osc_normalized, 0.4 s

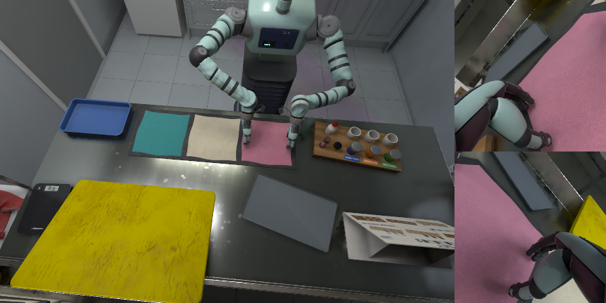R 568 -120 25, 0 0 -100, 100 -1 0, 51, tips 13 8 105, 18 72 106, 4 72 105. L 574 91 25, 0 0 -100, -100 1 0, 52, tips 12 -7 105, 18 -72 106, 3 -72 106. Base. Camera 1160 -190 1055, -44 -2 -90, -8 100 1

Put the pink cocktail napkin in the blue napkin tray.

[0.001, -0.003, -0.029, 0.000, 0.000, 0.000, -0.28, 0.000, 0.000, 0.000, 0.000, 0.000, 0.000, 0.000, 0.000, 0.000, -0.002, 0.001, -0.014, 0.000, 0.000, 0.000, -0.30, 0.000, 0.000, 0.000, 0.000, 0.000, 0.000, 0.000, 0.000, 0.000, 0.000, 0.000, 0.000]
